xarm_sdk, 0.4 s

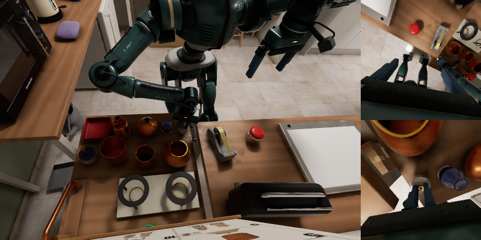R 334 -205 59, 0 0 -100, -50 -86 0, 15. L 416 -12 420, 0 0 -100, 0 -100 0, 110. Base. Camera 688 -442 732, -48 29 -83, 37 92 10
right.set_servo_cartesian([334.2, -205.4, 58.8, -179.9, 0.1, -30.2])
right.set_gripper_position(116)
left.set_servo_cartesian([416.4, -11.6, 420.0, 180.0, 0.0, 0.0])
left.set_gripper_position(850)
base.move(0.0, 0.0, 0.0)

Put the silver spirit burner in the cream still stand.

right.set_servo_cartesian([350.3, -212.4, 149.9, -179.9, 0.1, -30.3])
right.set_gripper_position(64)
left.set_servo_cartesian([416.2, -11.4, 420.3, 180.0, 0.0, 0.0])
base.move(-0.1, -0.1, 0.0)
